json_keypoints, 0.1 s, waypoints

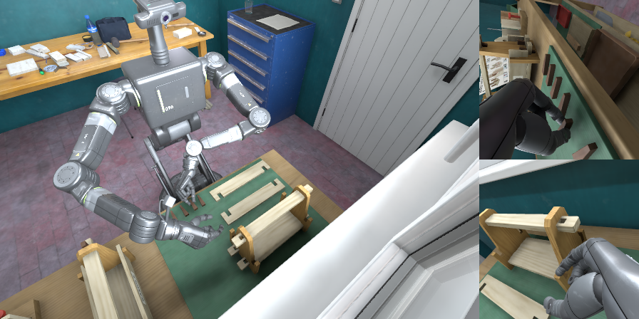R 588 -142 168, -25 78 -57, 97 22 -11, 20, tips 15 22 125, 15 71 125, 6 43 75, -9 40 66, -21 39 59. L 389 -147 38, 65 1 -76, 1 100 2, 0, tips 15 -36 124, 16 -56 126, 6 -44 66, -10 -41 58, -21 -40 53. Base. Camera 908 -284 880, -52 39 -75, 59 81 1
{"right": {"points": [617.9, -235.5, 236.2, 568.9, -146.2, 169.8, 607.6, -137.2, 165.3], "thumb": [15.1, 22.4, 124.5], "index": [15.4, 71.3, 125.3], "middle": [6.3, 43.4, 74.7], "ring": [-9.5, 39.8, 65.7], "little": [-20.6, 38.9, 59.4]}, "left": {"points": [311.5, -148.3, 128.8, 389.4, -136.7, 37.7, 389.3, -156.7, 37.3], "thumb": [14.8, -36.1, 124.4], "index": [15.9, -56.1, 126.1], "middle": [6.3, -43.9, 66.2], "ring": [-9.7, -41.2, 58.1], "little": [-21.3, -39.7, 53.0]}, "base": [0.0, 0.0, 0.000]}

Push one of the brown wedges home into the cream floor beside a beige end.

{"right": {"points": [626.3, -215.3, 248.8, 553.2, -128.5, 205.3, 587.7, -111.4, 198.9], "thumb": [15.1, 22.6, 124.5], "index": [15.3, 70.9, 125.4], "middle": [6.2, 43.5, 75.1], "ring": [-9.6, 40.7, 65.7], "little": [-21.1, 39.0, 59.7]}, "left": {"points": [321.3, -141.5, 140.8, 420.4, -119.0, 76.3, 420.4, -138.7, 72.5], "thumb": [16.3, -46.3, 121.1], "index": [18.1, -46.0, 122.4], "middle": [6.4, -43.9, 62.8], "ring": [-9.8, -41.6, 56.4], "little": [-21.1, -40.2, 52.4]}, "base": [0.9, 0.0, 0.000]}
